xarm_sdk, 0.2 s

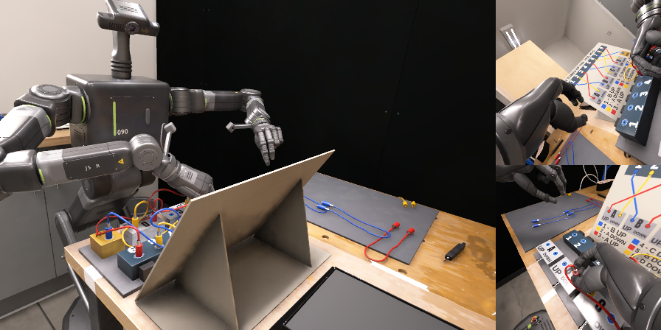R 420 7 934, -36 50 -79, 85 53 -5, 7, tips 15 36 124, 24 57 125, 6 58 125, -10 43 56, -22 42 51. L 507 192 1033, 60 -31 -74, -49 59 -64, 26, tips 15 -27 124, 23 -67 125, 6 -67 125, -10 -40 66, -21 -39 60. Base. Camera 1002 -515 1292, -60 74 -32, 76 65 8
right.set_servo_cartesian([420.5, 7.1, 934.3, -176.7, -37.4, 120.2])
right.set_gripper_position(60)
right.move_thumb(15.2, 36.0, 124.0)
right.move_index(23.7, 57.4, 125.4)
right.move_middle(6.1, 58.3, 124.6)
right.move_ring(-9.9, 42.9, 56.1)
right.move_little(-21.9, 41.8, 50.6)
left.set_servo_cartesian([506.8, 192.4, 1032.9, -139.0, 11.2, -130.3])
left.set_gripper_position(228)
left.move_thumb(15.1, -26.5, 123.9)
left.move_index(23.3, -67.2, 125.3)
left.move_middle(6.0, -67.3, 125.1)
left.move_ring(-9.8, -40.3, 66.1)
left.move_little(-21.4, -39.1, 59.6)
base.move(0.0, 0.0, 0.0)

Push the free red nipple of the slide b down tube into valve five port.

right.set_servo_cartesian([420.3, 7.1, 932.3, -176.4, -37.3, 120.1])
right.set_gripper_position(0)
right.move_thumb(16.7, 51.5, 118.7)
right.move_index(21.9, 49.4, 122.7)
right.move_middle(5.8, 52.7, 122.4)
right.move_ring(-10.0, 42.7, 56.0)
right.move_little(-21.4, 41.4, 50.8)
left.set_servo_cartesian([507.1, 192.4, 1032.8, -139.0, 11.3, -130.3])
left.set_gripper_position(226)
left.move_thumb(15.7, -27.5, 123.7)
left.move_index(23.3, -67.5, 125.2)
left.move_middle(5.4, -67.3, 125.2)
left.move_ring(-9.9, -39.8, 65.9)
left.move_little(-21.0, -39.2, 59.0)
base.move(0.0, -0.1, 0.0)
